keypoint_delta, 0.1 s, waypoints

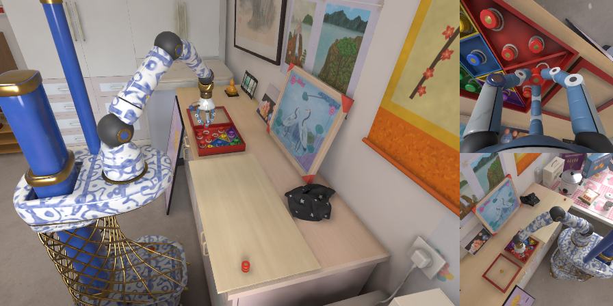R -99 643 1208, -1 100 3, -24 -3 97, 19, tips 0 -18 146, 15 8 146, -16 9 146. Base. Camera 723, 2 56 83, 100 -4 0

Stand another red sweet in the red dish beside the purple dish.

R498504519498499517504500488t500509496i487493493m513493493 B501500500
